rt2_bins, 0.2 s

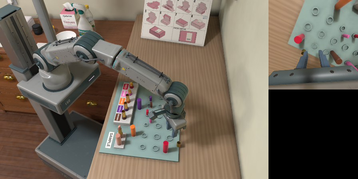R 727 -20 75, -2 0 -100, -82 58 1, 32. Camera 927 -548 912, -39 57 -72, 86 51 -6

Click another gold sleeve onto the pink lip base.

0 148 122 119 128 128 128 180
